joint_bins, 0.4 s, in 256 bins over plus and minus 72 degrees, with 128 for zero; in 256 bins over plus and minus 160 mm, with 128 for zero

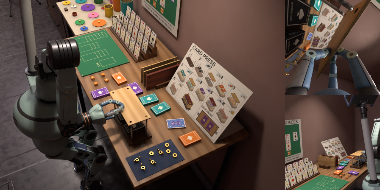R joints 91 43 140 -92 -99 -1, 194 -304 148, 100 0 -2, 2 -4 100, 0, tips 0 -11 145, 6 5 144, -4 5 145. Torso joints 228. Base. Camera -105 -1112 1079, 32 63 -71, 89 -45 0

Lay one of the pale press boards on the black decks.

127 134 126 128 127 124 61 128 128 129 128 128 128 128 128 128 128 128 128 128
